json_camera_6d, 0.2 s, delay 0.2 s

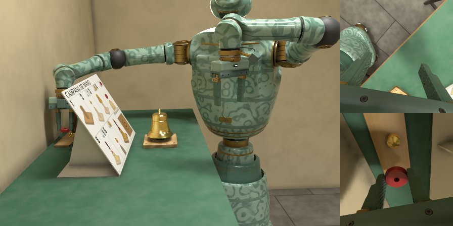R -418 58 1250, 2 100 2, 100 -2 2, 36. L 182 -40 963, 3 97 25, -86 15 -49, 80. Base. Camera 417, -2 -97 -24
{"right": {"position": [-0.418, 0.058, 1.250], "rotation": [-0.016, -0.025, 1.000, 1.000, -0.018, 0.016], "gripper": 0.036}, "left": {"position": [0.182, -0.040, 0.963], "rotation": [0.508, 0.203, -0.837, -0.860, 0.155, -0.485], "gripper": 0.080}, "base": [0.000, 0.000, 0.000]}

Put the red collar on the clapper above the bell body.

{"right": {"position": [-0.417, 0.020, 1.240], "rotation": [-0.017, -0.024, 1.000, 1.000, -0.018, 0.016], "gripper": 0.026}, "left": {"position": [0.183, -0.041, 0.963], "rotation": [0.508, 0.203, -0.837, -0.861, 0.156, -0.485], "gripper": 0.080}, "base": [0.000, 0.000, 0.000]}
